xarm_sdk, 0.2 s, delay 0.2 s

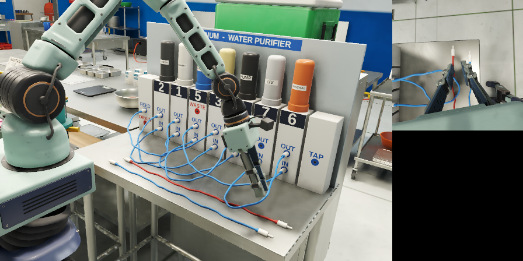R 418 -368 114, 10 -41 -91, -97 -23 -1, 23. Base. Camera -316 -682 563, 76 55 -36, 60 -80 5
arm.set_servo_cartesian([418.0, -368.2, 114.0, -179.7, -24.9, -76.8])
arm.set_gripper_position(139)
base.move(0.0, 0.0, 0.0)

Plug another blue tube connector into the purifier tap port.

arm.set_servo_cartesian([384.4, -390.0, 74.3, -179.9, -25.2, -90.0])
base.move(-0.1, 0.0, 0.0)
